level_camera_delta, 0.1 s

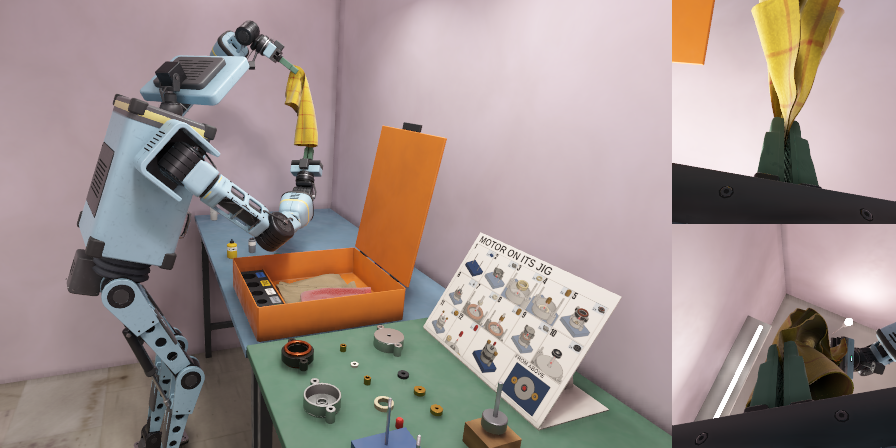R -88 215 1793, 7 -83 55, -97 8 25, 3. L -154 -52 1817, 82 57 4, -5 0 100, 3. Base. Camera 642, 1 28 96, 100 -5 0

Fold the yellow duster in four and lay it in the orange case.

R502498491485497505499 L492513528500508501497 B500500500
